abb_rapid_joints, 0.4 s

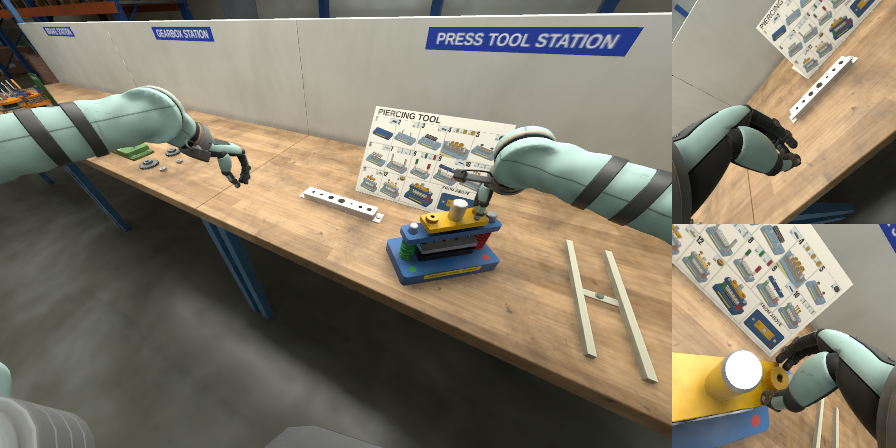R joints 88 53 -69 88 86 -94 100, 628 -186 163, 0 0 -100, 96 -28 0, 37, tips 12 14 104, 20 64 105, 6 64 106. L joints 95 93 -82 100 113 -61 32, 543 363 223, 0 0 -100, -97 26 0, 5, tips 13 -30 105, 20 -48 105, 5 -48 105. Torso joints 247. Base. Camera 143 22 518, 70 20 -68, 24 -97 -3
T_ROB_R: MoveAbsJ [87.9,53.2,-69.4,87.7,85.7,-94.1,100.4], vmax, fine, tool0;
T_ROB_R: g_MoveTo 37.2;
T_ROB_R: Set_thumb [12.3,14.5,104.2];
T_ROB_R: Set_index [20.3,64.5,105.1];
T_ROB_R: Set_middle [5.8,64.1,105.6];
T_ROB_L: MoveAbsJ [94.8,93.0,-82.4,100.0,112.9,-60.7,31.5], vmax, fine, tool0;
T_ROB_L: g_MoveTo 5.3;
T_ROB_L: Set_thumb [13.0,-30.5,104.7];
T_ROB_L: Set_index [20.3,-48.4,105.3];
T_ROB_L: Set_middle [5.3,-48.3,105.2];
Set_torso [246.6];
Set_base [0.0,0.0,0.0];

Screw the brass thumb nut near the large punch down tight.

T_ROB_R: MoveAbsJ [92.1,54.1,-68.0,86.5,91.1,-98.2,99.5], vmax, fine, tool0;
T_ROB_R: g_MoveTo 36.9;
T_ROB_R: Set_thumb [11.8,13.7,104.0];
T_ROB_R: Set_index [20.3,64.3,105.0];
T_ROB_R: Set_middle [5.8,64.7,105.3];
T_ROB_L: g_MoveTo 5.4;
T_ROB_L: Set_thumb [12.9,-29.9,105.0];
T_ROB_L: Set_index [20.2,-49.3,106.1];
T_ROB_L: Set_middle [5.3,-48.4,105.8];
Set_base [0.2,0.0,0.0];
